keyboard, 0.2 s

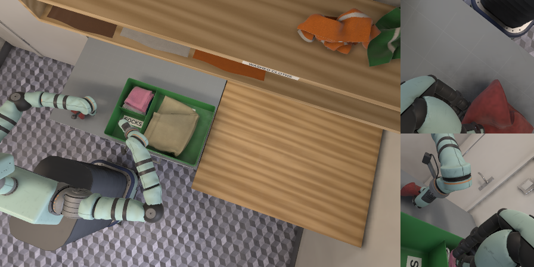R -364 1100 273, -19 95 25, -57 -31 76, 0, tips 10 36 103, 18 41 105, 3 42 106. L -652 1249 403, -79 50 36, -47 -87 17, 4, tips 13 -29 105, 18 -46 105, 4 -46 105. Base. Camera 2073, 0 98 21, 100 0 0

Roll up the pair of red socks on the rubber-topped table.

L> d2 f1 s1 k1 l3 x4 thumb -2 18 10 index 1 -14 6 middle 0 -9 3
